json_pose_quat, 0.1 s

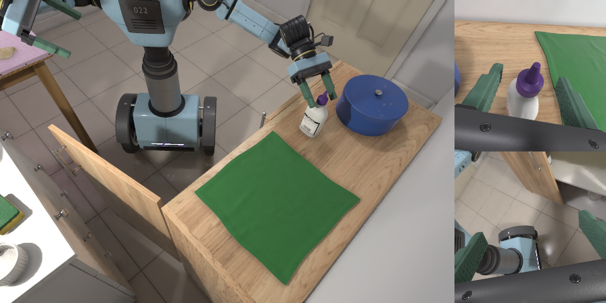R 439 -88 1080, -14 75 -64, 97 -1 -22, 110. L 496 575 943, 78 40 -49, 46 -89 0, 64. Camera 1063 286 1512, -56 3 -83, -1 100 4
{"right": {"position": [0.439, -0.088, 1.080], "rotation": [0.363, -0.674, -0.605, -0.220], "gripper": 0.110}, "left": {"position": [0.496, 0.575, 0.943], "rotation": [0.120, -0.837, -0.205, -0.492], "gripper": 0.064}}

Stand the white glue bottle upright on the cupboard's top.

{"left": {"position": [0.494, 0.574, 0.943], "rotation": [0.120, -0.837, -0.205, -0.493], "gripper": 0.072}}
